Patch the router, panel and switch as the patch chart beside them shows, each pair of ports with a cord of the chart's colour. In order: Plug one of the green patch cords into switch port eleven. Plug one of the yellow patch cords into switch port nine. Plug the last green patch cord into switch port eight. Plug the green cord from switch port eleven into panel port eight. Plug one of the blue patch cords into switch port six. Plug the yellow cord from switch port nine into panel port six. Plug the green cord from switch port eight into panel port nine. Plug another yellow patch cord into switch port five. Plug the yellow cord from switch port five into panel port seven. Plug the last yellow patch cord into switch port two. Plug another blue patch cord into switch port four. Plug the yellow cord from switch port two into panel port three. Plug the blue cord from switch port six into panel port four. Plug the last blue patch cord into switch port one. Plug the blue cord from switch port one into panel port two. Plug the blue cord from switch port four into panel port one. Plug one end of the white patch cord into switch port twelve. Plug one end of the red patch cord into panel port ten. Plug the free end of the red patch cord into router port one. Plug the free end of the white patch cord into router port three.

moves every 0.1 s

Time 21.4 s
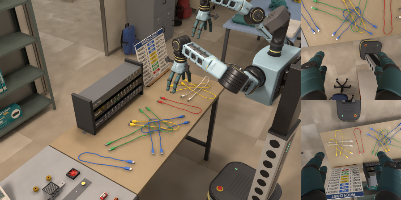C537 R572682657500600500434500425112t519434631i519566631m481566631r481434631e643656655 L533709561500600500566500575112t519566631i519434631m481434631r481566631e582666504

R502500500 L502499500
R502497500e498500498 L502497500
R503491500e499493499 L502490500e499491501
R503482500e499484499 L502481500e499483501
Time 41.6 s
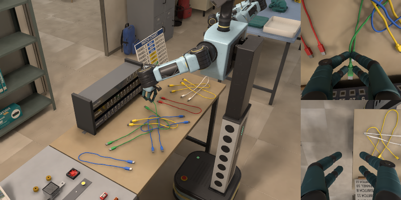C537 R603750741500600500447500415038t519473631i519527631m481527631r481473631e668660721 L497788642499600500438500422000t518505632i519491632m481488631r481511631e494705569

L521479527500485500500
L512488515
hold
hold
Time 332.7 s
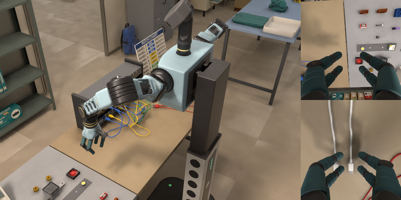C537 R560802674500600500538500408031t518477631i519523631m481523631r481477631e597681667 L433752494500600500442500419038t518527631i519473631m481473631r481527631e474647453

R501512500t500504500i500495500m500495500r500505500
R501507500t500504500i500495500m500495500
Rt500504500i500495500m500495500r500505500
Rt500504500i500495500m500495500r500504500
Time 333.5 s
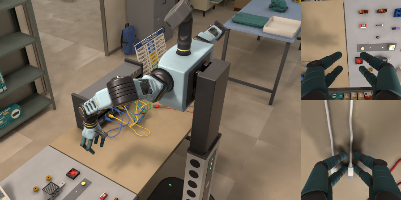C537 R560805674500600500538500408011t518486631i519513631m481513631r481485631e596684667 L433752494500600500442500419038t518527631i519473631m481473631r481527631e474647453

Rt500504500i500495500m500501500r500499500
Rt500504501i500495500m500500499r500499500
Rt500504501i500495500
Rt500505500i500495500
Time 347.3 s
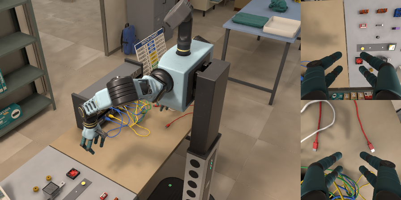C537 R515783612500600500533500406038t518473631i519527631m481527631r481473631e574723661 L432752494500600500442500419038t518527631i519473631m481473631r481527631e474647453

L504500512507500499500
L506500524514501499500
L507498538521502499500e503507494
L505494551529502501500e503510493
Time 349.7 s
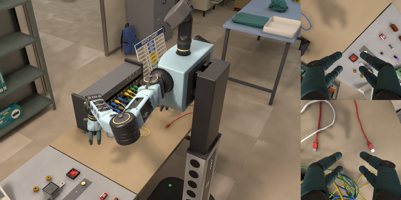C537 R515783612500600500533500406038t518473631i519527631m481527631r481473631e574722661 L432752508493600502515503401038t518527631i519473631m481473631r481527631e475679443

L519498494497502489500
L510499497
L504499499499500498500
hold
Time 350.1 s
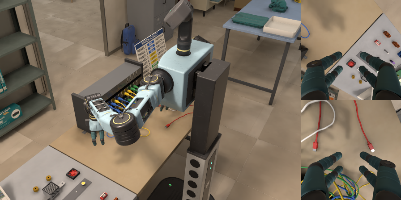C537 R515783612500600500533500406038t518473631i519527631m481527631r481473631e574723661 L436752507500600500514500401038t518527631i519473631m481473631r481527631e475679443

hold
L501500500
B500497500
B500487500
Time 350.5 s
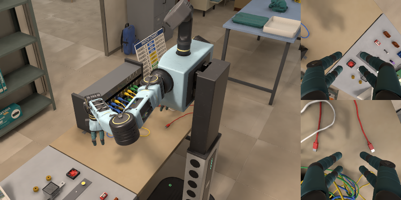C537 R515783612500600500533500406038t518473631i519527631m481527631r481473631e574723661 L436752507500600500514500401038t518527631i519473631m481473631r481527631e475679444

B500472499
L504497503500500500500 B500458498
L505496506 B500450498
B500450498
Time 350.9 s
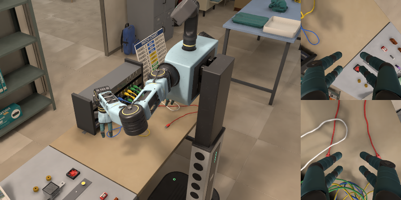C537 R525783629500600500533500405038t518473631i519527631m481527631r481473631e583722675 L446751524500600500513500401038t518527631i519473631m481473631r481527631e483680457

L501500500 B499458499
B499472499
hold
hold
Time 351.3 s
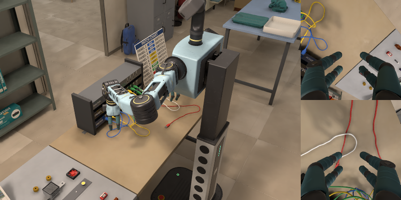C537 R532783637499600500532500405038t518473631i519527631m481527631r481473631e590723685 L451751532500600500513500401038t518527631i519473631m481473631r481527631e490679468

hold
R500500499
hold
hold
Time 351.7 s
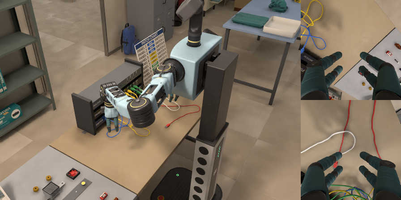C537 R530783635500600501532501405038t518473631i519527631m481527631r481473631e590723684 L450752531500600500513500401038t518527631i519473631m481473631r481527631e489679467

hold
hold
hold
R490503504t500505500i500495500m500495500r500505500 L509506508500499500500
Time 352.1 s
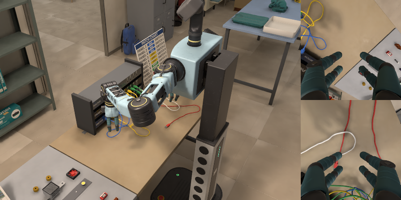C537 R531783636500600500532500405038t518473631i519527631m481527631r481473631e590723684 L450752531500600500513500401038t518527631i519473631m481473631r481527631e490679468

R480506509500501500500 L519512520500498500500
R470509515500507500500t500505500i500495500m500495500r500505500 L525520537500494500500
R465510517500513500500t500505500i500495500m500495500r500505500 L526525550500489500500
R463511518500519500500t500501500i500499500m500499500r500501500 L530529560500485500500
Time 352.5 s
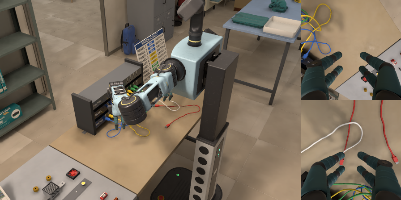C537 R520786641500600500523500403026t518480631i519521631m481521631r481479631e584725683 L458759544500600500522500402038t518527631i519473631m481473631r481527631e480681472

R462513517500522501500t500509497i500487496m500487496r500514496 L539531564500482500500
R464516515500522501500t500501500i500497500m500498500r500503500 L551531565501481500500
R466520512500519501500t500509497i500487495m500487495r500514495 L564531561501481500500e448536573
R472522507500513501500t500497502i500503502m500503502r500496502 L575531552501481500500e461543577
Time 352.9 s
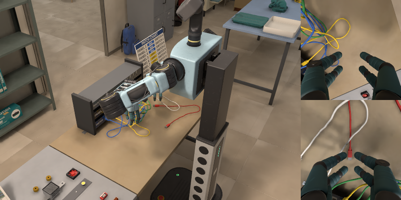C537 R507792646501600500499500400012t518486629i519513629m481513629r481487629e576730680 L476770566500600499543499410038t518527631i519473631m481473631r481527631e459691492

R478521504r500496501 L581531541501481500500e475548578
R487514501t500495502 L579531534501481500500
R494507500 L575531531501481500500
L568531536501481500500
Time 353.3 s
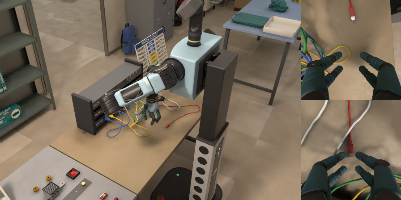C537 R502797646500600500495500400021t518481631i519518631m481518631r481482631e572732677 L502781579500600499562499422038t518527631i519473631m481473631r481527631e453709519

Ri500501500 L563531542501481500500
L558532547501483500500
L554533546501486500500e541539556
L545530538501491500500e537528544
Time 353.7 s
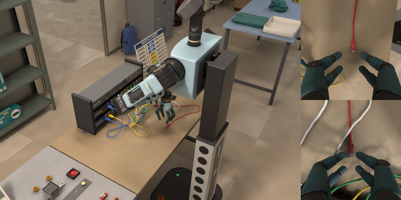C537 R502797646500600500496500400021t518481631i519519631m481518631r481482631e572732677 L522793595500600499576500435038t518527631i519473631m481473631r481527631e464727541

L533525528e529518531
L518516515
L507508506
hold
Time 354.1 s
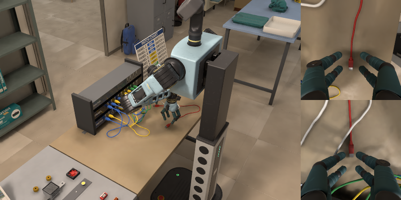C537 R502797646500600500496500400021t518481631i519519631m481518631r481482631e572732677 L528798601500600499578500437038t518527631i519473631m481473631r481527631e472732550

L500501499
hold
R501501499 L501501499t500495500i500505500m500505500r500495500
R500508498501498500500 L501508499501501500500
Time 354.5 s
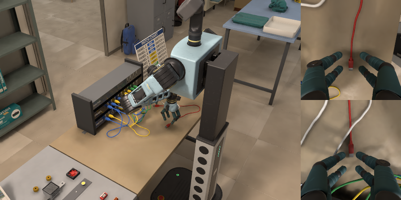C537 R502797646500600500496500400021t518481631i519519631m481518631r481482631e572732677 L528798601500600500578500437034t518525631i519475631m481475631r481525631e472732550

R500516497501496500500 L501515499501502500500i500505500m500505500r500495500
R499520497 L500519498t500495500i500505500m500505500r500495500
R500519499 L500518498500502500500t500496500i500505500m500505500r500495500
R502514499 L500512499t500496500i500505500m500505500r500495500
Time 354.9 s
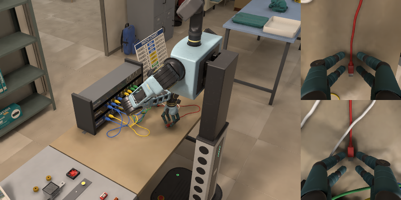C537 R502803646500600501499501400021t518481631i519519631m481518631r481482631e571733675 L528804600500600500576500436024t518520631i519480631m481480631r481520631e474733549

R505508499 L501507500t500496500i500505500m500505500r500495500
R509503499500500500500 Lt500496500i500505500m500505500r500495500
R515501499 Lt500496500i500505500m500505500r500495500
R519500499 Lt500496500i500505500m500505500r500495500
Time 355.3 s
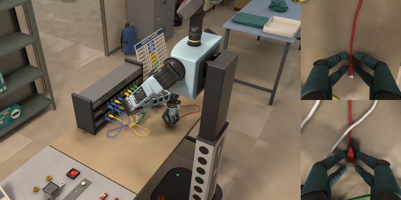C537 R505805646500600501499501400021t518481631i519519631m481518631r481482631e573734675 L529805600500600500576500435014t518515631i519485631m481486631r481515631e474734549

R522500499 Lt500496500i500505500m500505500r500495500
R521500499 Lt500496500i500505500m500505500r500495500
R519499499 Lt500496500i500505500m500500499r500499500
R514499499 Lt500496500i500505500m500500499
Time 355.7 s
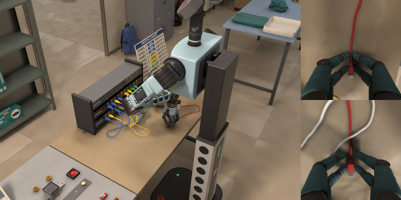C537 R512805646500600501499501400021t518481631i519519631m481518631r481482631e579732677 L529805600500600500576500435003t518510631i519491631m481487632r481515632e474734549

R510500499 Lt500496500i500505500
Lt500495500i500505500
Lt500495500i500505500
Lt500494500i500506500
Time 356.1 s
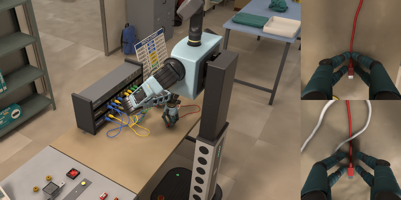C537 R514805646500600501499501400021t518481631i519519631m481518631r481482631e581732678 L529805601500600500576500435000t518509632i519492632m481486631r481515632e474734549

Lt500493497i500511495m500509497r500489496
Lt500480489i500529482m500528486r500470485
Rm500501500 L500503499t500470479i500542465m500541471r500457470
Lt500467476i500545459m500544465r500456464
hold
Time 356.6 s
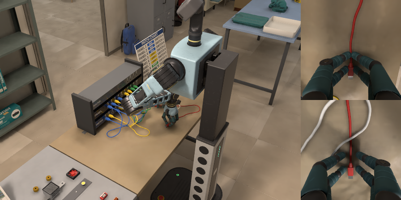C537 R514805646500600500499500400021t518481631i519519631m481518631r481482631e581732678 L528805601500600501576500435000t518508632i519493632m481489631r481512631e474734549

Rt500506500i500495500m500495500r500504501
R500499499500501500500
R500499499500502500500i500495500r500504500
Rt500506500i500495500m500495500r500506500
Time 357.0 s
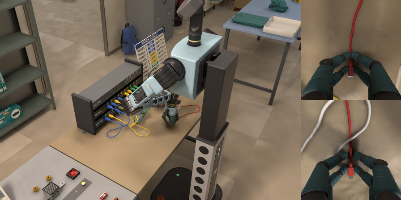C537 R514805646500600500498500400011t518487631i519514631m481514631r481485631e581732677 L528805601500600501576500435000t518508632i519493632m481489631r481512631e474734549

R500500499t500506500i500495500m500495500r500506500
Rt500506500i500495500m500499500r500501500
Rt500506500i500495500
Rt500506500i500495500r500500499
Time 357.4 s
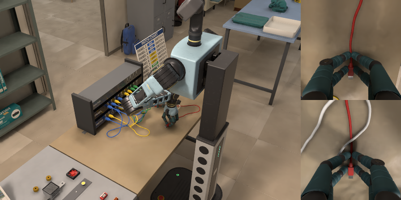C537 R514805646500600500497500400001t518493632i519510632m481514632r481486632e581732677 L528805601500600501576501435000t518508632i519493632m481489631r481512631e474734549

Rt500507499i500494499
Ri500493499
Rt500503499i500494499
Rt500515492i500479489m500480491r500520491
